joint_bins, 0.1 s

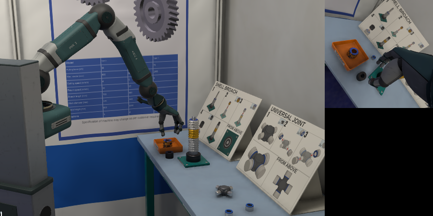R joints 35 46 107 -10 -2, 538 -322 121, -1 -1 -100, 83 -56 0, 52, tips 15 13 124, 21 81 126, 4 81 125. Torso joints 741. Camera -1213 -1043 746, 89 38 -26, 39 -92 -1

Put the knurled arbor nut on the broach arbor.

128 134 126 124 128 139 128 128 128 128 128 128 128 128 128 128
